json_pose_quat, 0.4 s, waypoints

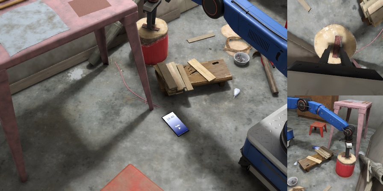R 270 -1125 219, 3 -5 -100, 89 46 0, 37. Camera 1266 248 1556, -37 -54 -75, -82 58 -1
{"arm": {"position": [0.270, -1.125, 0.219], "rotation": [0.026, 0.521, 0.853, -0.015], "gripper": 0.037}}

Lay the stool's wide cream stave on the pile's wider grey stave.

{"arm": {"position": [0.262, -1.092, 0.261], "rotation": [0.026, 0.536, 0.844, -0.016], "gripper": 0.042}}
